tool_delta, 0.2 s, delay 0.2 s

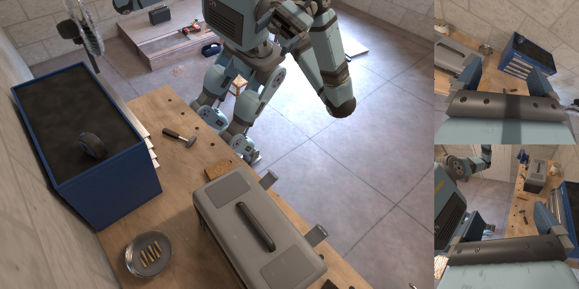R -248 365 1064, 70 35 -62, -59 -19 -78, 94. L 146 379 650, -73 25 -63, -68 -27 68, 86. Camera 924, 0 79 61, 100 0 0

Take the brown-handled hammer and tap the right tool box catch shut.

L435490580522495479493
